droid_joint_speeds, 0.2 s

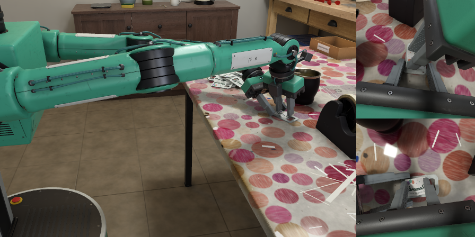R joints 101 9 -111 32 114 -71 -7, 876 -153 782, 27 14 -95, 46 -89 -1, 31. L joints 87 -3 -86 30 126 -46 129, 861 -133 775, 32 -77 -55, -92 -39 0, 45. Torso joints 358. Camera 392 -1000 1211, 16 88 -45, 98 -18 0

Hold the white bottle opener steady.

[0.11, 0.07, 0.09, -0.04, -0.02, -0.17, -0.08, 0.72, 0.00, -0.01, 0.00, -0.01, 0.00, 0.00, 0.00, 0.63, 0.000]
